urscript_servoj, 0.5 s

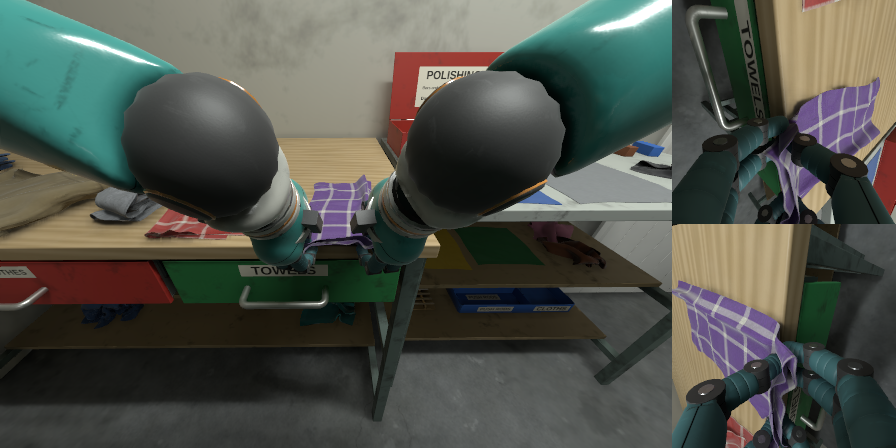R joints 91 40 -104 115 29 -67 -72, 477 -49 837, 63 11 -77, -76 -15 -64, 0, tips 0 -8 143, 12 5 144, -12 5 145. L joints 82 40 -94 115 -152 74 101, 477 46 838, 64 -9 -76, 75 -13 65, 0, tips 0 5 147, 12 -4 147, -12 -6 148. Torso joints 480. Base. Head 0 33. Camera 197 0 1055, 84 0 -54, 0 -100 0
servoj([1.5828, 0.7014, -1.8193, 2.0154, 0.5141, -1.1657, -1.2609]) # right
rq_move(255) # right
set_thumb([0.000, -0.008, 0.143]) # right
set_index([0.012, 0.005, 0.144]) # right
set_middle([-0.012, 0.005, 0.145]) # right
servoj([1.4295, 0.7013, -1.6431, 2.0096, -2.6595, 1.2854, 1.7547]) # left
rq_move(255) # left
set_thumb([0.000, 0.005, 0.147]) # left
set_index([0.012, -0.004, 0.147]) # left
set_middle([-0.012, -0.006, 0.148]) # left
set_torso([0.480])
set_base([0.000, 0.000, 0.0000])
set_head([-0.0005, 0.5757])

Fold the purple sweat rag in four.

servoj([1.6717, 0.7469, -1.7962, 2.0045, 0.6720, -1.0933, -1.3360]) # right
set_thumb([0.000, 0.006, 0.135]) # right
set_index([0.012, -0.006, 0.139]) # right
set_middle([-0.012, -0.007, 0.140]) # right
servoj([1.4909, 0.7486, -1.5888, 2.0076, -2.5217, 1.2464, 1.6755]) # left
set_thumb([0.000, -0.019, 0.133]) # left
set_index([0.012, 0.014, 0.138]) # left
set_middle([-0.012, 0.014, 0.138]) # left
